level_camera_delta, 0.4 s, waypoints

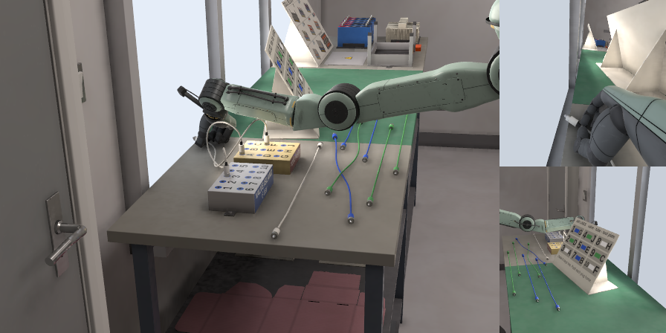R -157 675 2000, -41 88 24, 50 0 86, 0, tips 23 44 128, 25 67 131, 8 52 90, -14 48 79. Base. Camera 673, -1 35 94, 100 4 0

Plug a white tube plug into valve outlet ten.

R500503501500500500500t499505500i499500499m500500500r500500500 B500500500
